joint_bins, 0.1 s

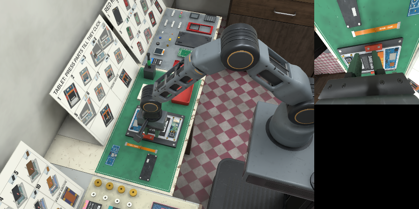R joints -12 42 100 0 38 -78, 523 98 62, 0 0 -100, 100 1 0, 29. Torso joints 522. Base. Camera 294 742 1121, 19 -57 -80, -96 -29 -1

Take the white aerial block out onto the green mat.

135 122 141 128 121 121 79 128 128 128 128
